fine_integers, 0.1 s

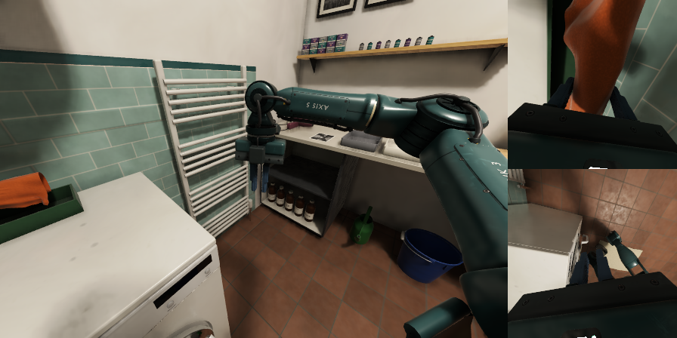R 455 -153 141, -9 5 -100, -54 -84 1, 16. L 662 544 111, 38 22 -90, 76 47 44, 65. Base. Camera 117 -28 386, 84 -27 -47, -31 -95 0
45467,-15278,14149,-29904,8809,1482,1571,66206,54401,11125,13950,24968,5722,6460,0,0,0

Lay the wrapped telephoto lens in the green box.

45419,-15305,14167,-29897,8807,1484,1571,66281,54443,11325,13921,24927,5801,5899,-11,1,-3
